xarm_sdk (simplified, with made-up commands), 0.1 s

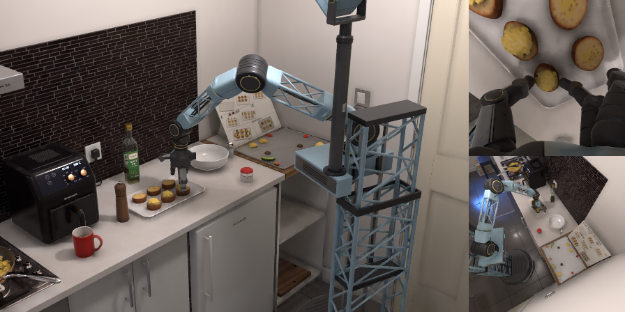R 541 583 54, 1 0 -100, 95 -30 1, 47, tips 0 -36 176, 30 114 165, 0 34 179, -30 113 166. Camera -1778 1578 1354, 80 -43 -42, -48 -88 0
arm.set_servo_cartesian([541.3, 583.1, 54.1, 179.7, -0.3, 72.7])
arm.set_gripper_position(263)
arm.move_thumb(0.0, -36.4, 176.4)
arm.move_index(30.3, 114.0, 165.2)
arm.move_middle(0.0, 33.9, 178.7)
arm.move_ring(-30.3, 113.1, 165.9)

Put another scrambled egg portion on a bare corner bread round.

arm.set_gripper_position(274)
arm.move_thumb(0.0, -37.8, 176.3)
arm.move_index(30.3, 122.7, 158.1)
arm.move_middle(0.0, 34.8, 177.7)
arm.move_ring(-30.3, 122.7, 158.7)
